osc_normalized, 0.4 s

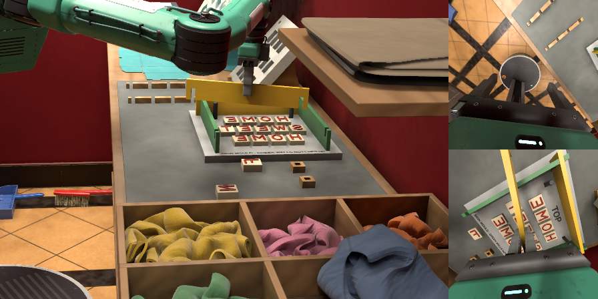R 535 -400 135, 0 1 -100, 70 71 0, 9. L 359 83 284, 0 0 -100, 17 -99 0, 110. Base. Camera -551 -1678 636, 58 73 -37, 79 -61 4

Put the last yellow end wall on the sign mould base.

[0.003, -0.474, -0.023, -0.003, -0.014, 0.374, 1.00, 0.000, -0.002, 0.000, 0.000, 0.000, 0.000, -1.00, 0.000, 0.000, 0.000]
